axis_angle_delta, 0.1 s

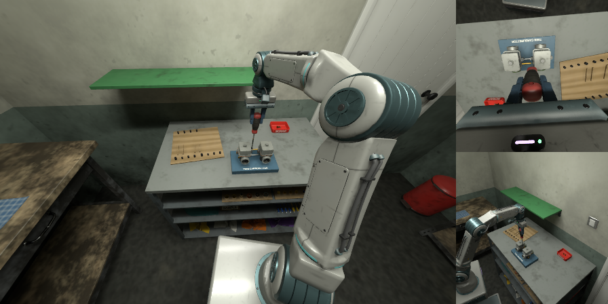R 571 113 291, 2 0 -100, -20 98 0, 31. Camera 3 161 671, 69 9 -72, 13 -99 0

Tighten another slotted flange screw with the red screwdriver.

position: 0.0 0.1 -0.2; rotation: 0.00 0.00 -1.00 29.0; gripper: 2.3
